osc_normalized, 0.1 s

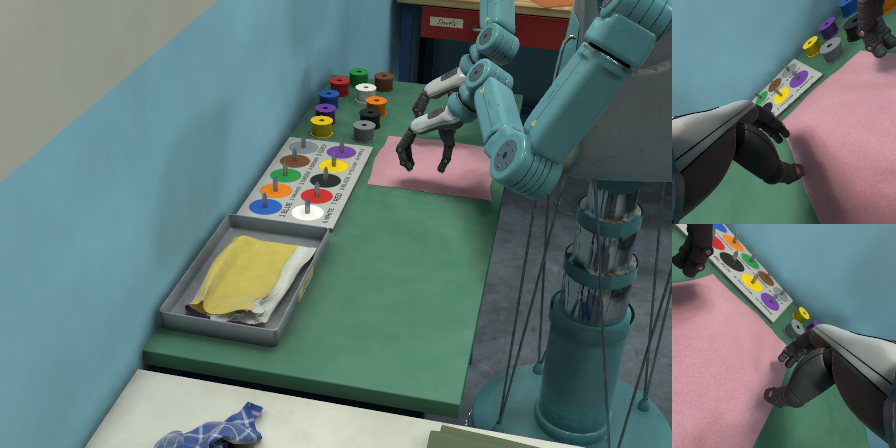R 362 -195 51, 1 -3 -100, 100 -4 2, 46, tips 15 16 124, 21 77 126, 4 78 126. L 370 0 52, 2 0 -100, -100 4 -2, 47, tips 15 -16 124, 21 -77 125, 4 -78 125. Base. Camera 255 1777 917, 14 -86 -49, -98 -18 2

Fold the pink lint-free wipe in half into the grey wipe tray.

[-0.018, -0.005, -0.048, 0.000, 0.000, 0.000, 0.02, 0.000, 0.000, 0.000, 0.000, 0.000, 0.000, 0.000, 0.000, 0.000, -0.016, -0.005, -0.046, 0.000, 0.000, 0.000, 0.01, 0.000, 0.000, 0.000, 0.000, 0.000, 0.000, 0.000, 0.000, 0.000, 0.000, 0.000, 0.000]
